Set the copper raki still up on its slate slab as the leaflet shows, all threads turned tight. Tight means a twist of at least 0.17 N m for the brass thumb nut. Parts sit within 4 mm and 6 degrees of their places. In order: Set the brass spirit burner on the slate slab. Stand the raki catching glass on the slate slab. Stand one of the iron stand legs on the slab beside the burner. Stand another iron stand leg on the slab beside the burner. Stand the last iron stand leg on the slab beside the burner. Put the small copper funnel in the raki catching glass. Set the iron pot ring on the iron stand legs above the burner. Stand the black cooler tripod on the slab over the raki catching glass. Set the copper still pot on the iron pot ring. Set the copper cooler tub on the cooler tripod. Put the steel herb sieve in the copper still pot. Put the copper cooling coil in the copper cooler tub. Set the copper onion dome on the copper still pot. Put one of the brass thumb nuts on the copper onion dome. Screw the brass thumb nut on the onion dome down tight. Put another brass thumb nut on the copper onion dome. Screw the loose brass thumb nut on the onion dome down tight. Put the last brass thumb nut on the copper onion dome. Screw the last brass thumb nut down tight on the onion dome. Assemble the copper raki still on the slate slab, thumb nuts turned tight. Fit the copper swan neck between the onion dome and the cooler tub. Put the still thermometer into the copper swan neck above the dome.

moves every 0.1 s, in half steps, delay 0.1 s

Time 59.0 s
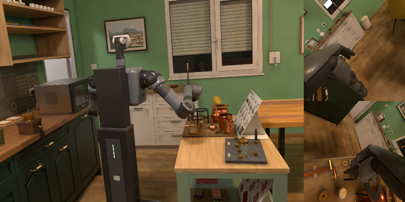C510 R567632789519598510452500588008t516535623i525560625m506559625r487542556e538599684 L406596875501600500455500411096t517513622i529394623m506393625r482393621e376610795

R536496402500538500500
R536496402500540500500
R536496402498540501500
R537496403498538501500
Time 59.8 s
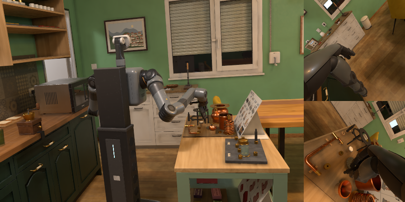C510 R583631746522598498509500600008t516535623i525560625m506559625r487542556e511595661 L406596875501600500455500411096t517513622i529394623m506393625r482393621e376610795

R537496403500538500500e454498489
R539496403500538500500e457500494
R538496401498540501500
R538496401498540501500
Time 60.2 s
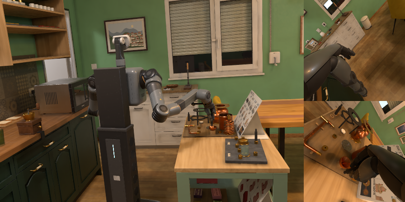C510 R591630725520598492536500593008t516535623i525560625m506559625r487542556e501594659 L406596875501600500455500411096t517513622i529394623m506393625r482393621e376610794

R537496403499538498500
R537494403499538498500
R539494403500538500500
R539496403500538500500
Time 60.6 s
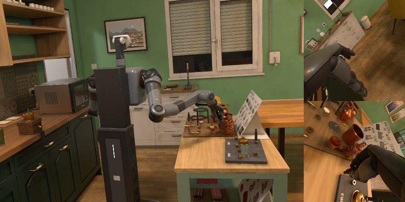C510 R599629703517598487562500579008t516535623i525560625m506559625r487542556e496593658 L406596875501600500455500411096t517513622i529394623m506393625r482393621e376610794

R539496403497538499500
R538496401497540499500
R537496403500538500500
R537500408500538500500
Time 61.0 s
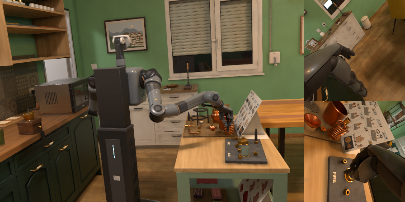C510 R607629682512598482582501558008t516535623i525560625m506559625r487542556e497593658 L406596875501600500455500411096t517513622i529394623m506393625r482393621e376610794

R532512418497538499500
R525528435497536499500
R515542465500528500500
R505546492500516500500
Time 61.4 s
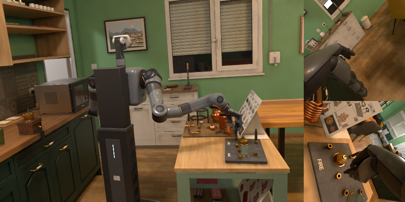C510 R614631664506598479595501533008t516535623i525560625m506559625r487542556e500595659 L406596875501600500455500411096t517513622i529394623m506393625r482393621e376610794

R501532502
hold
hold
hold
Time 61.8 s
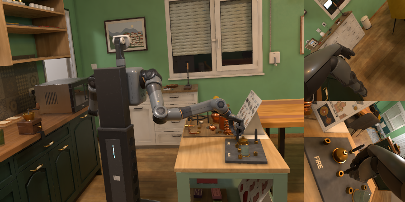C510 R614638662505598479597501526008t516535623i525560625m506559625r487542556e501598662 L406596875501600500455500411096t517513622i529394623m506393625r482393621e376610794

hold
R496498499504502499500
R493498498508502497500
hold
R498498501
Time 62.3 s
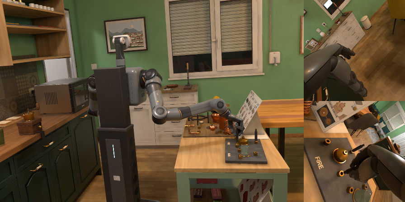C510 R614638662505598480597500525008t516535623i525560625m506559625r487542556e499598662 L406596875501600500455500411096t517513622i529394623m506393625r482393621e376610794

hold
hold
hold
R497500499
R497504499
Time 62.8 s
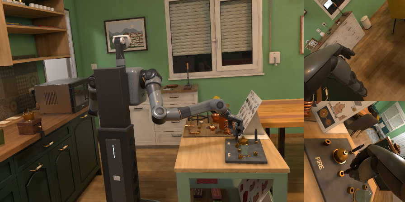C510 R614638662506598482597499525008t516535623i525560625m506559625r487542556e499598662 L406596875501600500455500411096t517513622i529394623m506393625r482393621e376610794

R497506499503500501500
R500508500
R500510500
R500510500t502509497m500494497r500501500
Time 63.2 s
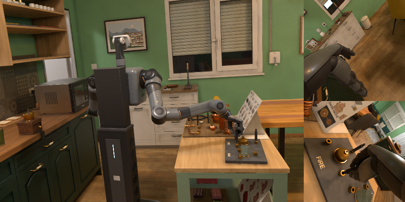C510 R613639662505598483597499525008t516535623i525560625m506559625r487542556e499598662 L406596875501600500455500411096t517513622i529394623m506393625r482393621e376610794

R500510500
R500510500
R498510501
R500510500
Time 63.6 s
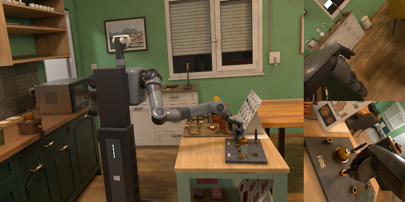C510 R613642662505598483597499525008t517534623i525559625m506558624r486543556e499599663 L406596875501600500455500411096t517513622i529394623m506393625r482393621e376610794

R500510500
R500510500
R500510500
R500510500
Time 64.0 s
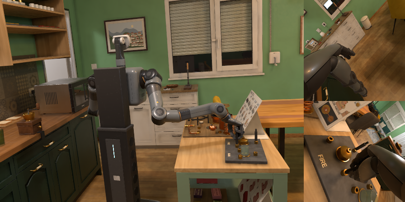C510 R613644662505598483597499525008t517534623i525559625m506558624r486543556e499599663 L406596875501600500455500411096t517513622i529394623m506393625r482393621e376610794

R500508500
R500508500
R500508500
hold
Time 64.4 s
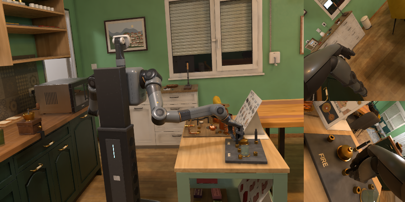C510 R613646662505598483597499525008t517534623i525559625m506558624r486543556e499600664 L406596875501600500455500411096t517513622i529394623m506393625r482393621e376610794

R500498500
hold
R500500500
hold
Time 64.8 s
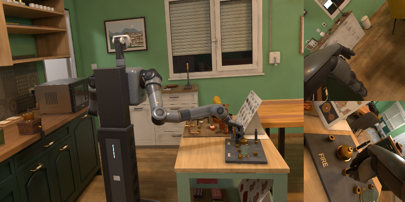C510 R613646662505598483597499525008t517534623i525559625m506558624r486543556e499600664 L406596875501600500455500411096t517513622i529394623m506393625r482393621e376610794

hold
hold
Rt500507498i500495498m500497499
Rt500502500i500499500m500499500
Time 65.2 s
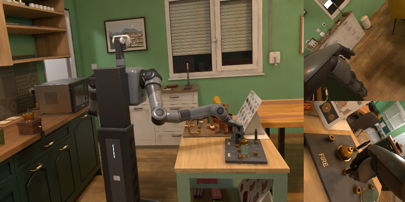C510 R613646662505598483597499525008t517534623i525559625m506558624r486543556e499600664 L406596875501600500455500411096t517513622i529394623m506393625r482393621e376610794

Rt500499500i500501500m500501500
Rt500499500i500502500m500501500
Rt500498500i500502500m500502500
Rt500498500i500503500m500503500
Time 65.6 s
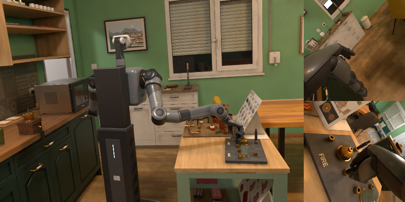C510 R613646662505598483597499525011t516532624i525561625m506559624r486543556e499600664 L406596875501600500455500411096t517513622i529394623m506393625r482393621e376610794

Rt501494500i501507500m500507500r500499502
Rt501493500i501508500m500509500r500498506
Rm500507500r500497507
Rr500498506
